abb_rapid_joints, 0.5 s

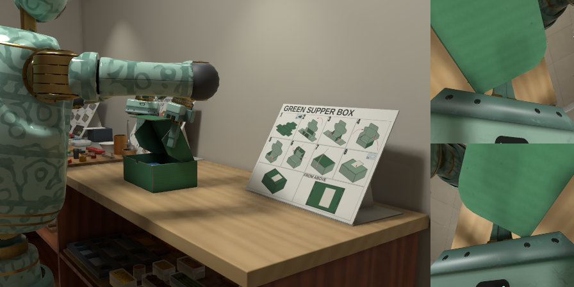R joints 98 29 -86 96 139 -111 -20, 470 -89 149, -22 14 -97, 83 55 -11, 0. L joints 85 33 -67 93 144 -136 -20, 489 149 150, -24 -11 -96, -74 66 11, 0. Torso joints 267. Base. Camera -249 -1223 327, 61 78 -13, 79 -62 0
T_ROB_R: MoveAbsJ [98.0,29.3,-85.6,95.6,138.8,-110.8,-20.4], vmax, fine, tool0;
T_ROB_R: g_MoveTo 0.0;
T_ROB_L: MoveAbsJ [85.3,32.6,-67.0,92.5,144.1,-135.7,-20.3], vmax, fine, tool0;
T_ROB_L: g_MoveTo 0.0;
Set_torso [267.2];
Set_base [0.0,0.0,0.0];

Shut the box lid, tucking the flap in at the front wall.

T_ROB_R: MoveAbsJ [92.6,33.8,-87.3,114.5,116.2,-101.7,-9.6], vmax, fine, tool0;
T_ROB_R: g_MoveTo 0.7;
T_ROB_L: MoveAbsJ [72.2,39.1,-60.9,113.1,122.6,-126.7,-18.5], vmax, fine, tool0;
T_ROB_L: g_MoveTo 0.2;
